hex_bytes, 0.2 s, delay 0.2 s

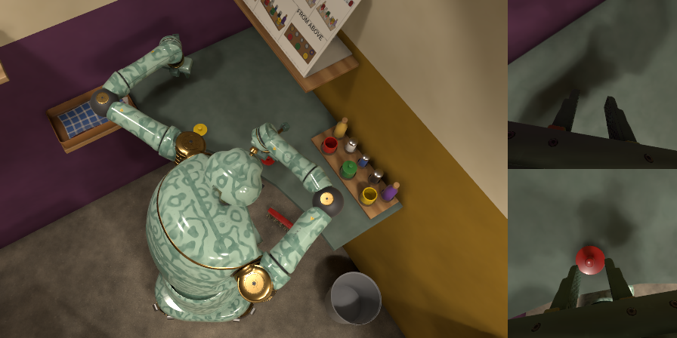R 104 1385 677, 13 97 18, 83 -1 -56, 36. L -238 1369 1016, 5 97 24, 97 1 -24, 37. Base. Camera 1451, 3 91 41, 100 -3 0

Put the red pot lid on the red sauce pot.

7FA7EF87D813813804B8D800800800800800800A9D800800800
